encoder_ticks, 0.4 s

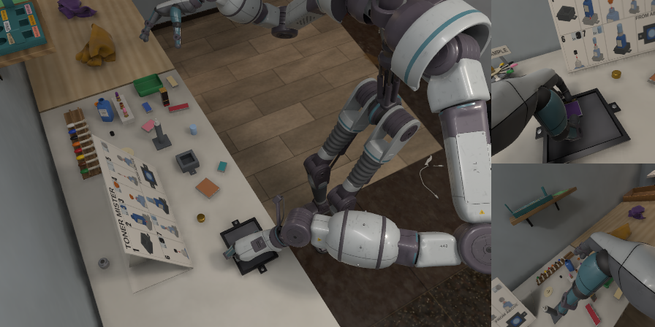R joints 10 41 28 129 -139 76 -101, 592 -477 322, 58 51 -64, 61 -79 -8, 119, tips 21 -14 152, 30 130 154, 6 130 155. L joints 41 59 -52 111 32 -43 64, 628 239 12, 4 -33 -94, -100 -4 -2, 22, tips 24 -28 134, 26 -86 136, 9 -55 82. Torso joints 529. Base. Camera 862 687 1166, -28 -52 -81, -89 46 1
2159,2510,2370,3516,471,2909,896,119,21,-14,152,30,130,154,6,130,155,2510,2716,1455,3305,2416,1558,2778,22,24,-28,134,26,-86,136,9,-55,82,529,0,0,2048

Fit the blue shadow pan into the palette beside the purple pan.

2159,2510,2370,3516,471,2909,896,119,21,-14,152,30,130,154,6,130,155,2515,2721,1459,3316,2425,1548,2777,26,24,-26,133,25,-91,136,9,-54,89,529,0,0,2048
